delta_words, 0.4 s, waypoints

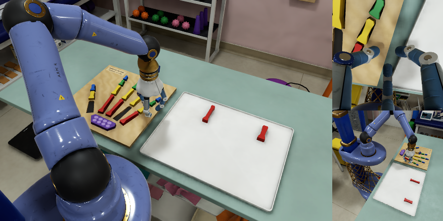R -58 679 690, -1 100 0, 72 1 -69, 31, tips 0 -24 147, 20 12 147, -20 12 147. Base. Camera 741, 0 71 71, 100 1 0

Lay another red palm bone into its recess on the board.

R right 167 down 1 away 15 ccw 11 open 1t500500500i500500500m500500500 B500500500
